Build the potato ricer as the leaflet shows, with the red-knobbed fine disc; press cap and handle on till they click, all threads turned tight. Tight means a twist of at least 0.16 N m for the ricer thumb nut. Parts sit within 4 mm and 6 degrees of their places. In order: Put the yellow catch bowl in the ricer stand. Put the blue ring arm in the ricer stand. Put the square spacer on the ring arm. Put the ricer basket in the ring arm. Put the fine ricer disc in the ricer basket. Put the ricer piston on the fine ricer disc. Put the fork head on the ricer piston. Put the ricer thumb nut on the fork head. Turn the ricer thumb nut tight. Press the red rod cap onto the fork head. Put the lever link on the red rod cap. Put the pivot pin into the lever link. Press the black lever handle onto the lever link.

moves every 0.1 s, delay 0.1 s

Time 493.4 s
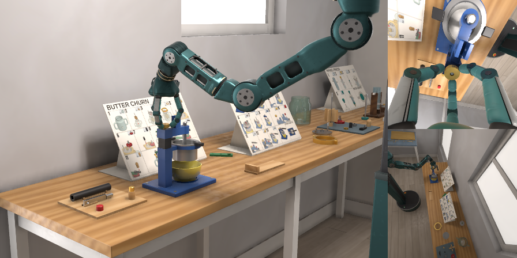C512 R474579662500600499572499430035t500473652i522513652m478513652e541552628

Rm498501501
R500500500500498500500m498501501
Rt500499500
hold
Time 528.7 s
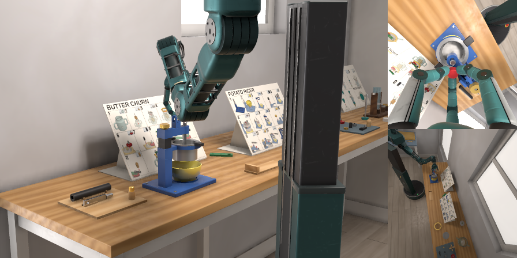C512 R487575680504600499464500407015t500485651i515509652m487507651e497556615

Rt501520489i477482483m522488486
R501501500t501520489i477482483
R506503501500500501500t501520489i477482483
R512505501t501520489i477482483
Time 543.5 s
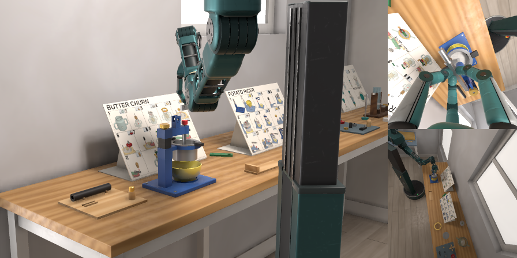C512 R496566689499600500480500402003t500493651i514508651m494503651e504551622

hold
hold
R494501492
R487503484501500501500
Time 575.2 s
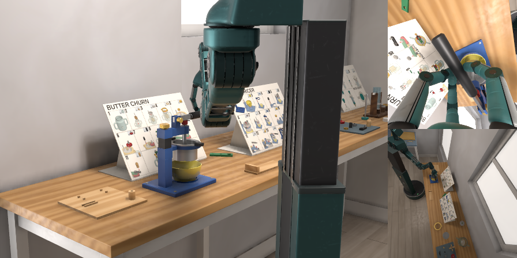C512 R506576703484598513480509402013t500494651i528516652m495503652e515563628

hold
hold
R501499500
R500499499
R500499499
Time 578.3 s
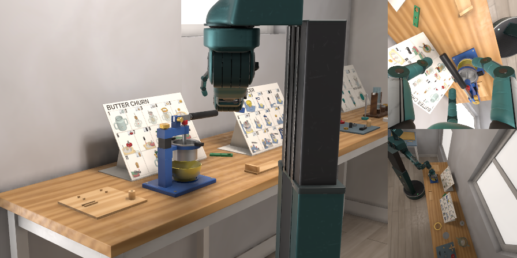C512 R522560704484598513480510402090t500446653i546527653m454527652e525552633

hold
hold
hold
hold
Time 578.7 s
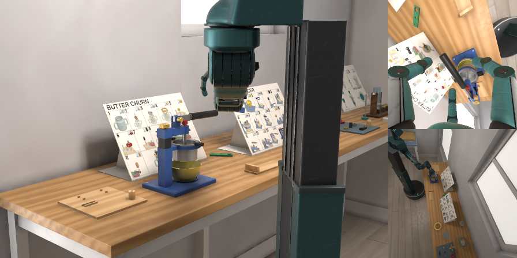C512 R522560704484598513480510402090t500446653i546527653m454527652e525552633

hold
hold
hold
hold
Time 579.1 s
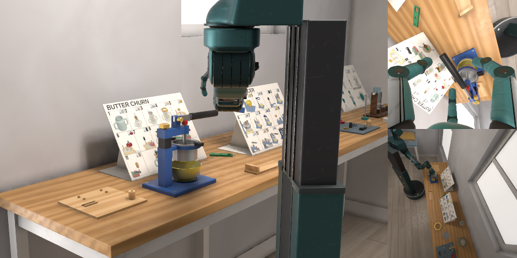C512 R522560704484598513480510402090t500446653i546527653m454527652e525552633

done
